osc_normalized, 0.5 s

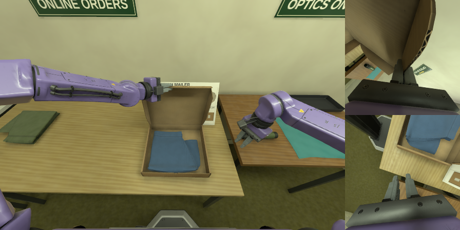R 409 -297 253, -8 16 -98, 88 48 0, 20. L 617 18 392, 67 -66 -34, 45 0 89, 7. Base. Head 0 48. Camera 127 0 742, 67 0 -74, 0 -100 0

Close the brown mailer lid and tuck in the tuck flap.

[0.000, 0.000, 0.000, 0.000, 0.000, 0.000, 0.57, -0.023, 0.007, -0.065, -0.007, -0.436, 0.006, 0.88, 0.000, 0.000, 0.000, 0.000, 0.000]
